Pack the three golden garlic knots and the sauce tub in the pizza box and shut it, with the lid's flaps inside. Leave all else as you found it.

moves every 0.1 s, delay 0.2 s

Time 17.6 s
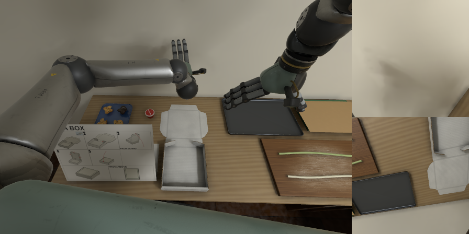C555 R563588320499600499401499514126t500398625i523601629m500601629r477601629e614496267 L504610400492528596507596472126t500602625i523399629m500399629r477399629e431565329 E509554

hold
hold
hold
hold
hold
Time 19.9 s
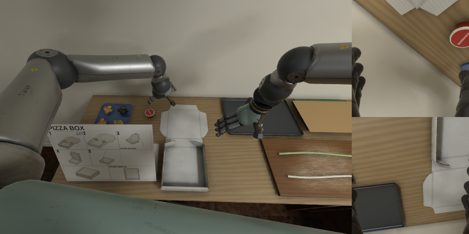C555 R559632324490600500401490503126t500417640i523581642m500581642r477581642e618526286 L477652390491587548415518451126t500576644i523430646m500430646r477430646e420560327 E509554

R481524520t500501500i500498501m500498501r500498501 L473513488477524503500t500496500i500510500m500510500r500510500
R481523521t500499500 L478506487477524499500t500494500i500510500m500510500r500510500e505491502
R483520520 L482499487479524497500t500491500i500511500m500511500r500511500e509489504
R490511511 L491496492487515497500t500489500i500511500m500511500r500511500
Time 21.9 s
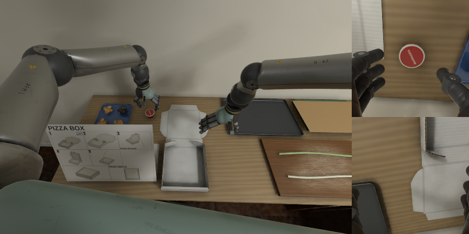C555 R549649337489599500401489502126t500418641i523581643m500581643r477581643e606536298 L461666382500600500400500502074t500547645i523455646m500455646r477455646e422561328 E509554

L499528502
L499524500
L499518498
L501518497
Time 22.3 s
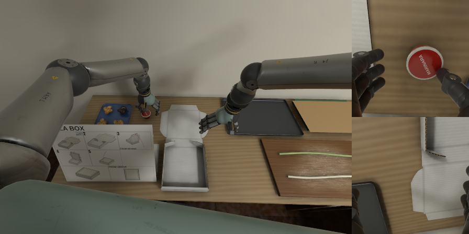C555 R549649337489599500401489502126t500418641i523581643m500581643r477581643e606536298 L460678385500600500400500501075t500548644i523455646m500455646r477455646e428568328 E509554

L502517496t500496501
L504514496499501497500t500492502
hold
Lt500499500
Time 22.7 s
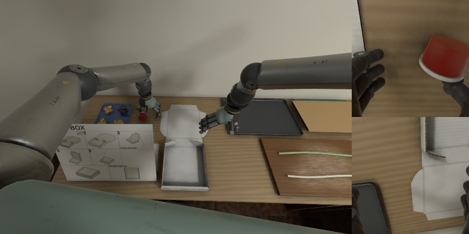C555 R549649337489599500401489502126t500418641i523581643m500581643r477581643e606536299 L461683384499600500400499502076t500549644i523455646m500455646r477455646e431571328 E509554

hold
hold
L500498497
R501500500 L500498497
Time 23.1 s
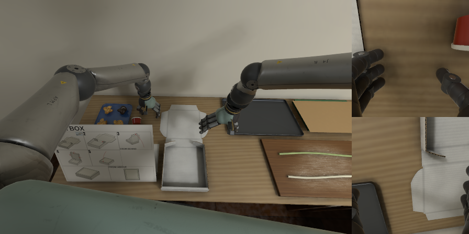C555 R549648337489599500401489502126t500418641i523581643m500581643r477581643e606536298 L461682384500600500400500502073t500546645i523455646m500455646r477455646e430571328 E509554

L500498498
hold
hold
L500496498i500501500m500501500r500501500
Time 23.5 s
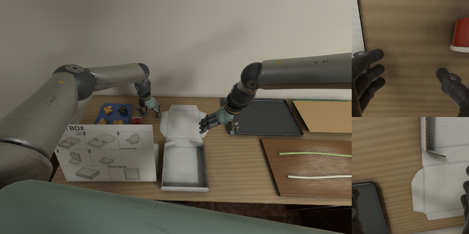C555 R549649337489599500401489502126t500418641i523581643m500581643r477581643e606536298 L461682384500600500400500502073t500547645i523455646m500455646r477455646e429571327 E509554

L500482498t500499500
L499467498
L493462495497498500500
L487467489493497499500e494482503
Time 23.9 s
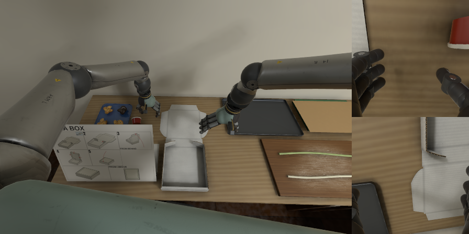C555 R549649337489599500401489502126t500418641i523581643m500581643r477581643e606536298 L461677384500600500400500502073t500546645i523456646m500456646r477456646e427569327 E509554

L478478482488494499500e498488502
L469490477483492499500e507494502
L465497474481491499500e513501503
L468498476483492499500e516503504
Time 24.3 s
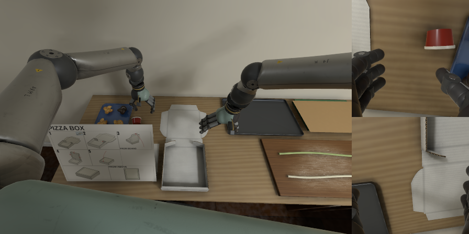C555 R549648337489599500401489502126t500418641i523581643m500581643r477581643e606536298 L451665377502599484400501494072t500546645i523456646m500456646r477456646e422560328 E509554

L481499485489495499500e516504502
Re496498502 L494498493496498500500e512503502
L500498496
hold
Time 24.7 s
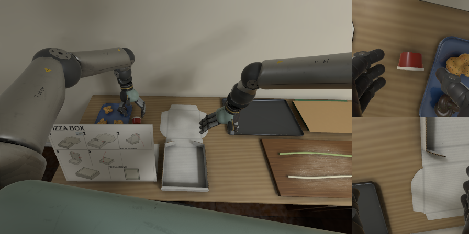C555 R549648337489599500401489502126t500418641i523581643m500581643r477581643e606535298 L443664371505595468401501486072t500546645i523456646m500456646r477456646e425560328 E509554

hold
hold
L500500498
L500501499
hold
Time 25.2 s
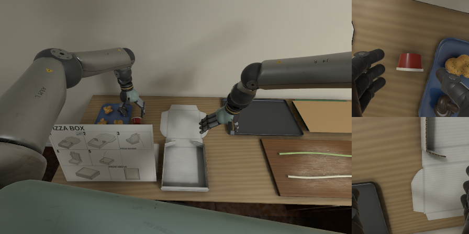C555 R549649337489599500401489502126t500418641i523581643m500581643r477581643e606535298 L443665371505595468401500486072t500546645i523456646m500456646r477456646e425561328 E509554

hold
hold
L500512497
L500525498
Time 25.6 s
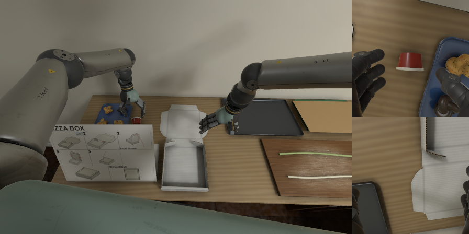C555 R549649337489599500401489502126t500418641i523581643m500581643r477581643e606535298 L443665371505595468401500486072t500546645i523456646m500456646r477456646e426561328 E509554

L500528497
L500525499
L500520498
L501513497
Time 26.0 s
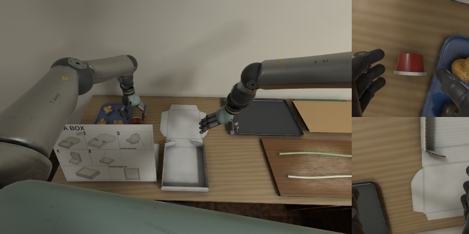C555 R549649337489599500401489502126t500418641i523581643m500581643r477581643e606535298 L443675371505594467401500485072t500546645i523456646m500456646r477456646e433570328 E509554

L500506497
hold
hold
hold
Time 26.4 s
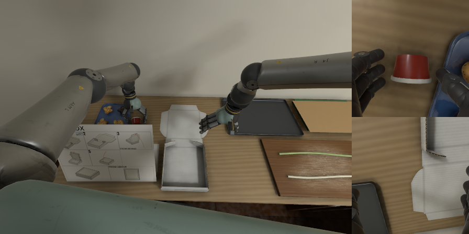C555 R549649337489599500401489502126t500418641i523581643m500581643r477581643e606535298 L443681371505594468401500486072t500546645i523456646m500456646r477456646e437574327 E509554

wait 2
L500498495
hold
L499498496
hold
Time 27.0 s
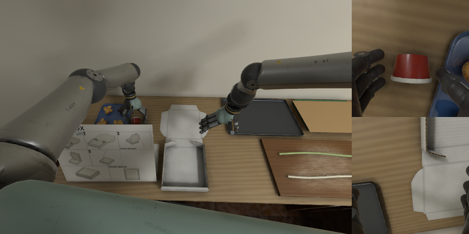C555 R549649337489599500401489502126t500418641i523581643m500581643r477581643e606535298 L443681371505595468401500486072t500546645i523456646m500456646r477456646e436574327 E509554

hold
Lt500498500i500502500m500502500r500502500
Lt500495500i500505500m500505500r500505500
Lt500491500i500509500m500509500r500509500
Lt500489500i500511500m500511500r500511500
